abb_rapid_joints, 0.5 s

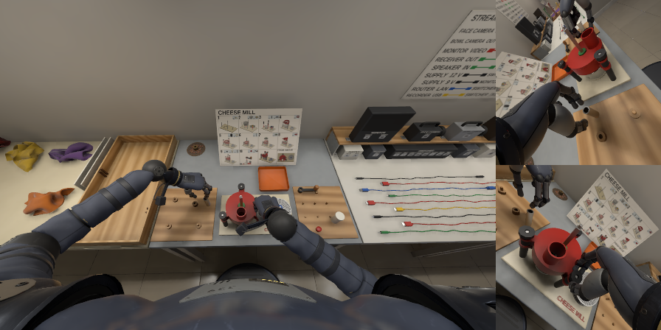R joints -1 22 -50 125 -10 -79 43, 349 -46 989, -1 2 -100, 98 21 0, 22, tips 17 29 124, 24 65 125, 6 66 125, -10 42 56, -22 41 51. L joints 24 49 -48 95 82 -56 -57, 441 202 963, 0 0 -100, -18 98 0, 29, tips 15 -24 124, 24 -69 125, 7 -69 125, -10 -40 66, -21 -39 60. Torso joints 924. Base. Head 0 54. Camera 122 1 1626, 58 0 -81, 0 -100 0
T_ROB_R: MoveAbsJ [-0.7,22.0,-49.7,124.8,-10.2,-78.8,43.0], vmax, fine, tool0;
T_ROB_R: g_MoveTo 21.6;
T_ROB_R: Set_thumb [16.6,29.2,124.0];
T_ROB_R: Set_index [24.0,65.3,125.0];
T_ROB_R: Set_middle [5.9,66.2,124.9];
T_ROB_R: Set_ring [-10.3,41.9,56.4];
T_ROB_R: Set_little [-21.8,41.5,50.9];
T_ROB_L: MoveAbsJ [24.5,48.9,-47.5,95.3,82.1,-56.3,-57.3], vmax, fine, tool0;
T_ROB_L: g_MoveTo 29.4;
T_ROB_L: Set_thumb [14.9,-24.4,124.2];
T_ROB_L: Set_index [23.8,-68.7,125.2];
T_ROB_L: Set_middle [6.6,-68.8,124.9];
T_ROB_L: Set_ring [-9.8,-40.2,66.1];
T_ROB_L: Set_little [-21.1,-39.4,59.8];
Set_torso [924.3];
Set_base [0.0,0.0,0.0];
Set_head [0.0,54.3];

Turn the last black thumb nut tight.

T_ROB_R: MoveAbsJ [-4.1,14.5,-48.9,122.8,-23.2,-86.4,52.2], vmax, fine, tool0;
T_ROB_R: g_MoveTo 24.1;
T_ROB_R: Set_thumb [16.7,28.0,124.0];
T_ROB_R: Set_index [24.0,66.4,125.0];
T_ROB_R: Set_middle [5.9,67.7,124.8];
T_ROB_R: Set_ring [-9.2,41.9,56.4];
T_ROB_R: Set_little [-21.3,41.1,51.1];
T_ROB_L: MoveAbsJ [24.4,49.0,-47.5,95.3,82.2,-56.3,-57.4], vmax, fine, tool0;
T_ROB_L: g_MoveTo 29.5;
T_ROB_L: Set_thumb [15.0,-24.2,124.2];
T_ROB_L: Set_index [23.8,-68.9,125.2];
T_ROB_L: Set_middle [6.6,-69.0,124.9];
T_ROB_L: Set_ring [-9.9,-40.3,66.8];
T_ROB_L: Set_little [-20.6,-39.4,59.3];
Set_base [0.0,-0.2,0.0];
